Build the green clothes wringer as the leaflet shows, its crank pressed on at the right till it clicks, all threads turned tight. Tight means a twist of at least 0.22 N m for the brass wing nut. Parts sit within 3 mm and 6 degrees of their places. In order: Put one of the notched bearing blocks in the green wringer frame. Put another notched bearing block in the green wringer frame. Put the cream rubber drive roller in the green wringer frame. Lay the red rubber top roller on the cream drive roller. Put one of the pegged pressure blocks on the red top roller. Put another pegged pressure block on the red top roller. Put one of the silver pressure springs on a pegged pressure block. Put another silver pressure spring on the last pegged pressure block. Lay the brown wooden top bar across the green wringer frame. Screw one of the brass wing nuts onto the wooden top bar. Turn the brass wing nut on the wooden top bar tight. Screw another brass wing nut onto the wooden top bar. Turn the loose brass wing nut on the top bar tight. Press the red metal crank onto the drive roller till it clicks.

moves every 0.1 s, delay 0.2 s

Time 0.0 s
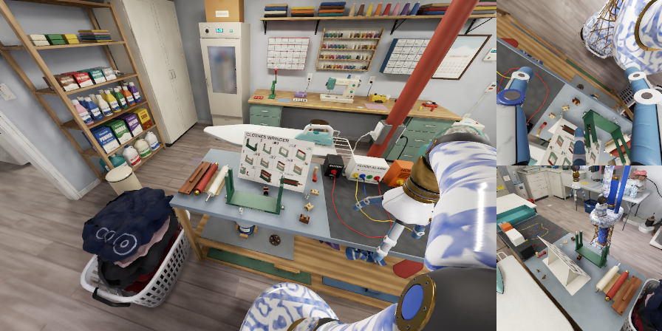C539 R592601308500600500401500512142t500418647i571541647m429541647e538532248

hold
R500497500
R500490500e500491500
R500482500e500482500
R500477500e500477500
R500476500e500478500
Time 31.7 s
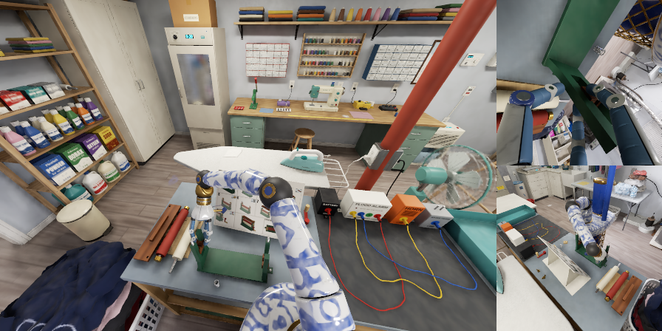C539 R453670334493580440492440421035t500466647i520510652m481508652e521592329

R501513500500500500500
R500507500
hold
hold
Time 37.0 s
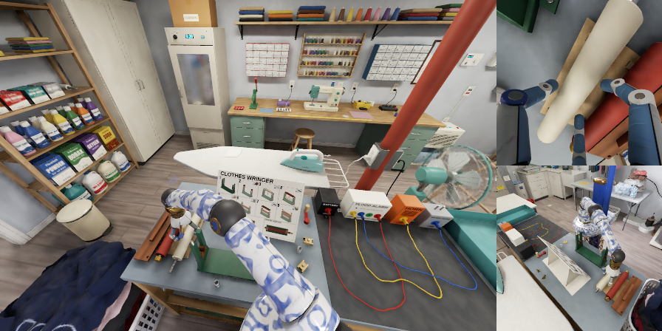C539 R425690354499600500401499516073t500455647i539522647m461522647e489596312

hold
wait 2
Rt500510500i492496500m508496500
Rt500511503
Rt500508504
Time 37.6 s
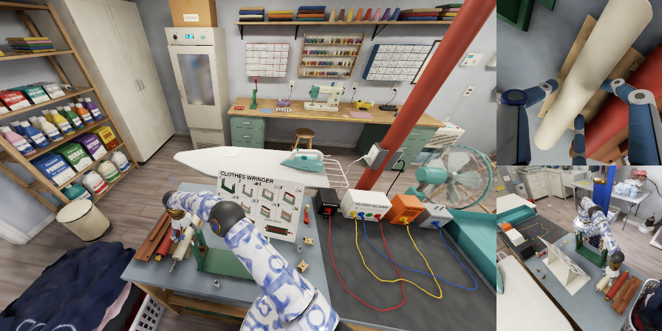C539 R425690354499600500401499516070t500458647i538522647m463522647e488597312

Rt500509504m503498500
Rt500509503i497497499m503497500
Rt500511502i496496498m504496499
Rt500515500i495494498m504495499
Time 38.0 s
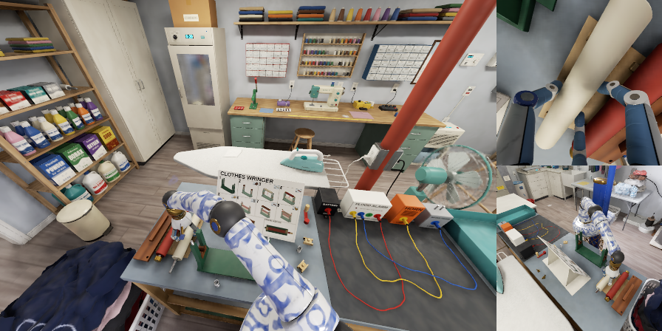C539 R425690354499600500401499516058t500463653i532520647m468519647e488596312

Ri495493498m505493499
Ri494492498m505492498
Ri494491498m506491498
hold
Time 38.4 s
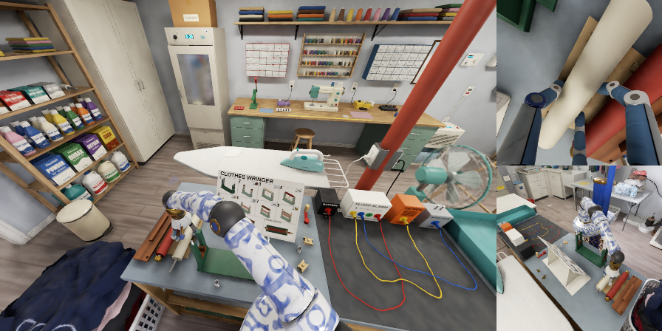C539 R425690354499600501401499516057t500464655i531519646m469519647e488596312

hold
R500490500
R500478500
R500465500
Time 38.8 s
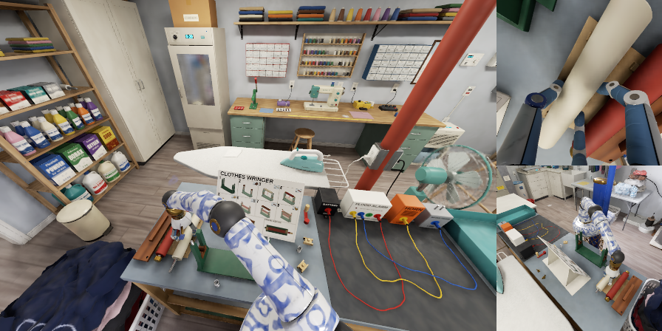C539 R425690354499600501401499516056t500464655i531519646m469519647e489596312

R501456499
R502446498
R504438497e512469494
R508434495
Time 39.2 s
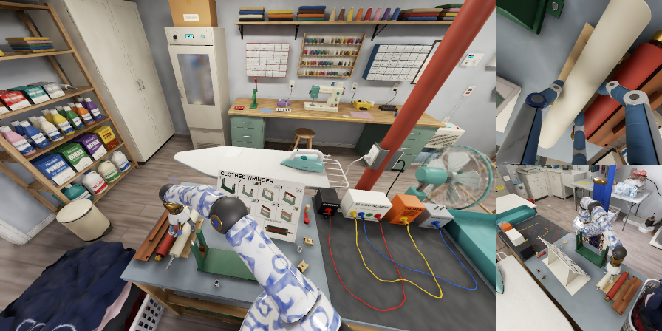C539 R426676354499600501401499516057t500464655i531519647m469519647e491586310

R512432493
R517434489
R524438485500497499500
R533445480500487499500
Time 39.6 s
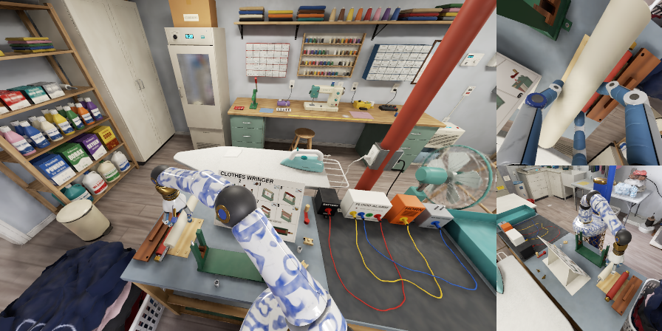C539 R430646351499600501401498516056t500464655i531519647m469519647e498571306

R541454476500475499500
R548469471500463499500
R553481467499455499500
R556492465499451499500
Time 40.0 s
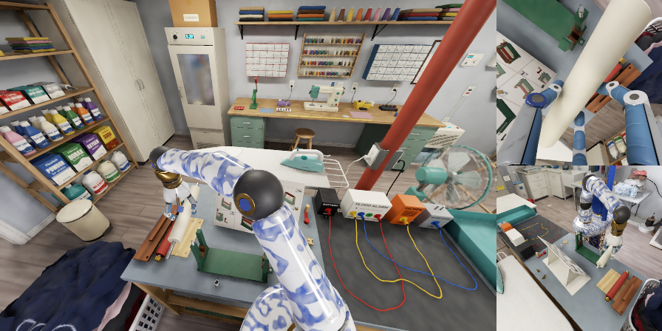C539 R446628342499600502401499484056t500464655i531519647m469519647e515552297

R558499465499450499500
R557502466500451498500
R553503467500453498500
R545508472499459498500
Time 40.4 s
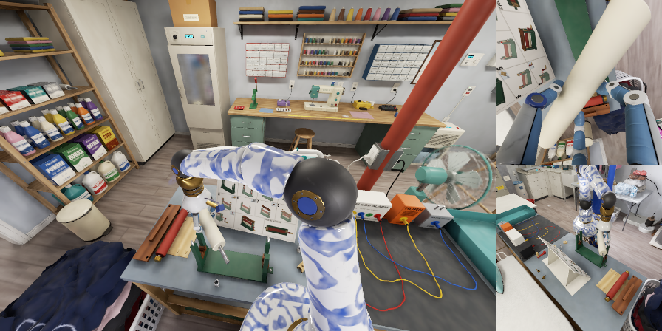C539 R469628328499600502435500424056t500464655i531519647m469519647e533539282

R535513479499466498500
R521515488499475499500
R511514494499483499500
R504508497500491499500
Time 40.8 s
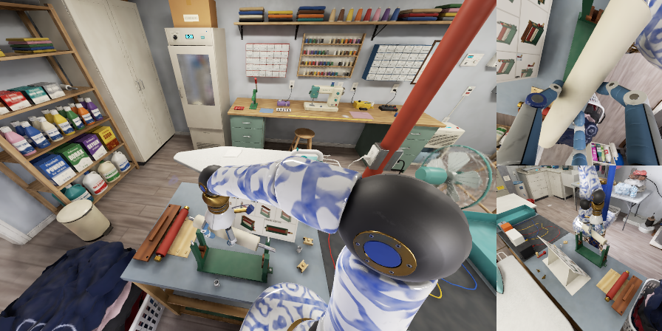C539 R483632319500600501475501403056t500464655i531519647m469519647e538534269

hold
R500498500500500500500
hold
R501500501
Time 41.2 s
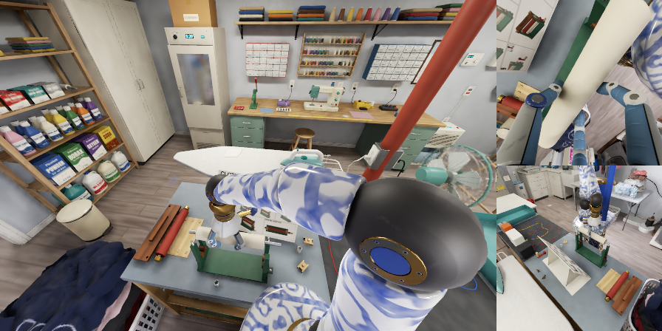C539 R485635318500600501487501401056t500464655i531519647m469519647e538534270

R501510500
R500522500
R500536501
R501545501
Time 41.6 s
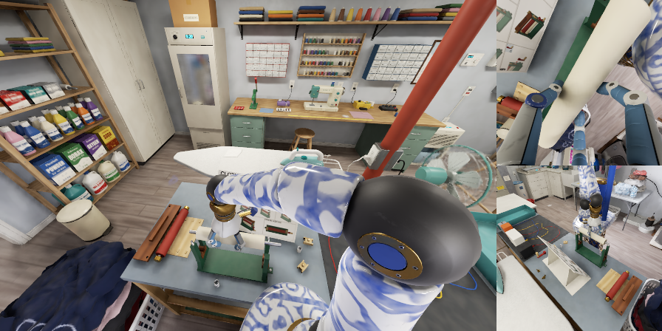C539 R485639319500600501486501401056t500464655i531519647m469519647e538535274

R501549501
R501545500
R501535500
R500525500
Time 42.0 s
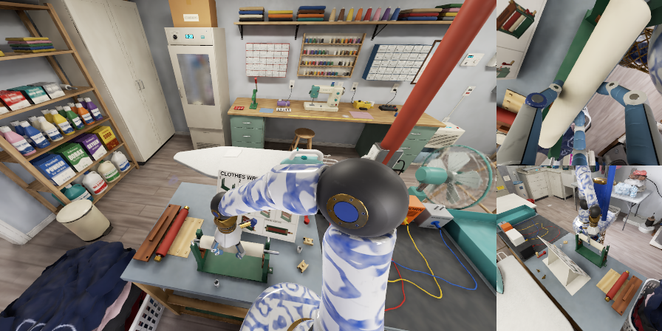C539 R485658319500600500486500401056t500464655i531519647m469519647e535541289

R500519500
R500516499
R501515499
R501513500
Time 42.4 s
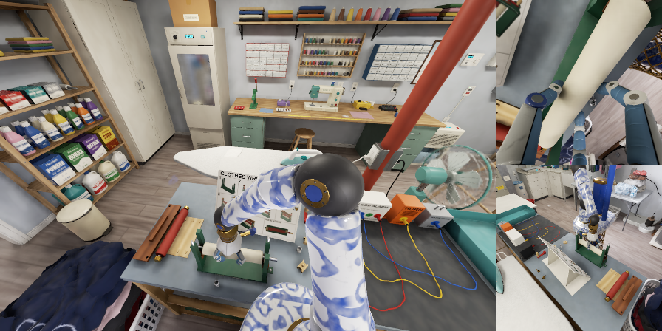C539 R485670320500600500486500401056t500464655i531519647m469519647e532545296

R500507500
hold
hold
Rt500496499i510506500m490506500
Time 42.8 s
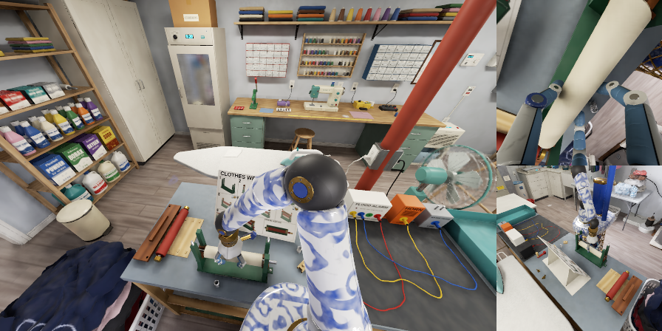C539 R485675319500600501486501401056t500464655i531519647m469519647e530547298

Rt500484499i515509501m485509501
Rt500492497i517509501m483509501
R500501500t500492496i515508499m485507499
Rt500492496i504502499m496502499
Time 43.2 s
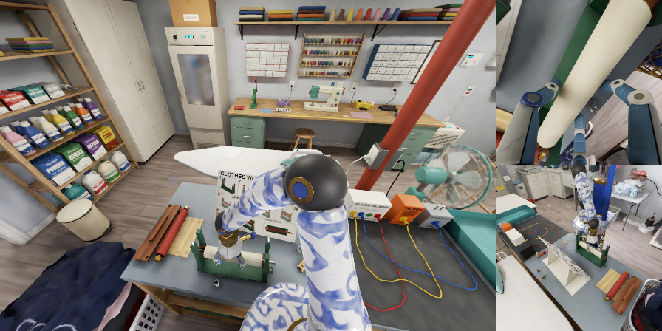C539 R485674320500600501486501401085t500454653i546527648m455527648e530547298

Rt500492495i498499499m501499499
Ri496497500m504498500
R501500500t500499497m503498500
Rt500501499
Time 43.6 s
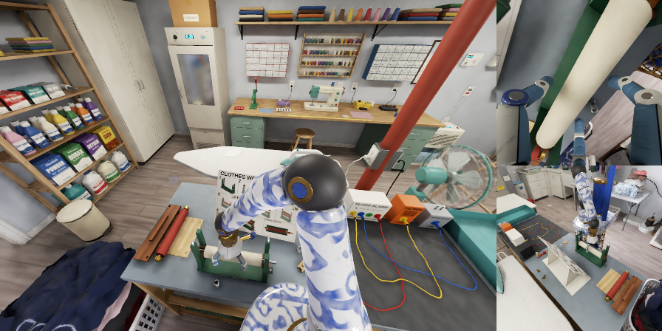C539 R485675320500600501486501401092t500446648i547527647m453527647e529547298

hold
hold
R500490500t500501500i498499500m502499500
R500479500t500504500i496498500m504498500
R500466500i496498500m504498500
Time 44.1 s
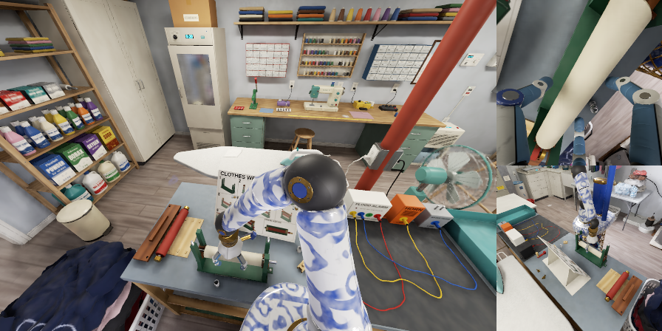C539 R485675320500600501486501401089t500447647i546526647m455526647e530547297

R500458500t500504500i496498500m504497500
R500450500t500505500i496498500m504498500
R500446500t500503499i496498499m504498499
R500448500t500512498i485491497m515491497
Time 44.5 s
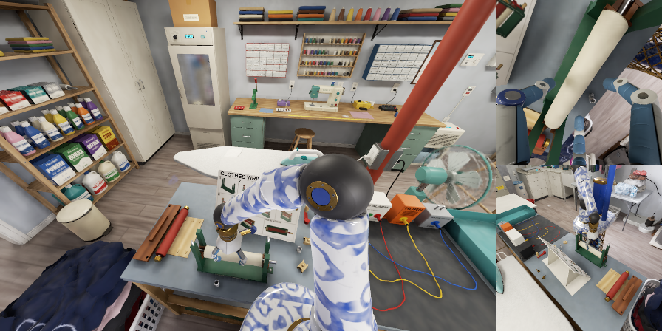C539 R485657320500600501486501401078t500452647i541524647m459523647e536540286

R500454500t500504499i496497499m504497499
R500465500t500499501i503501501m497502501
R500475500499500500500t500495501
R500487500m495503501
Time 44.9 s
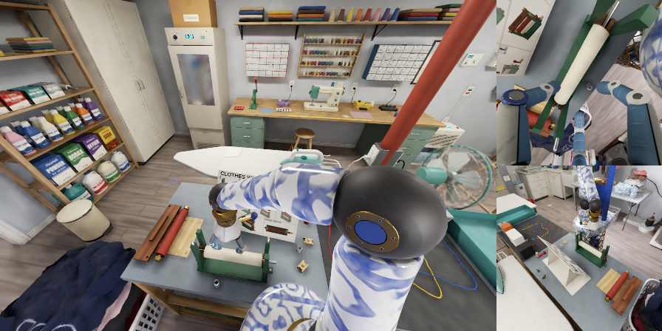C539 R485638319500600501486501401064t500458646i535520646m466520646e539535273

hold
hold
hold
B499501500
